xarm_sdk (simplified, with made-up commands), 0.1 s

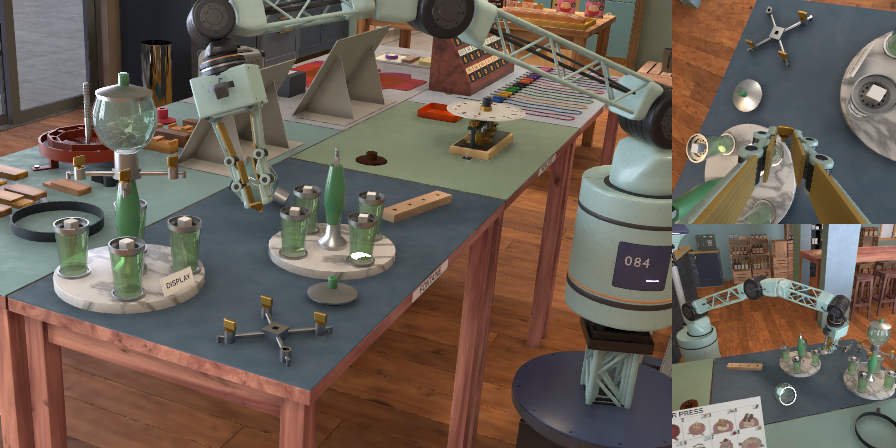R 574 -858 157, 23 32 -92, -5 -94 -34, 23. Camera 2210 -547 738, -93 -9 -36, -11 99 5
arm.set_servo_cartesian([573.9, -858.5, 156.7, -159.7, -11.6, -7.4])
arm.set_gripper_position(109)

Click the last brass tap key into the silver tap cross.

arm.set_servo_cartesian([632.7, -851.1, 153.4, -161.0, -22.5, -5.6])
arm.set_gripper_position(87)
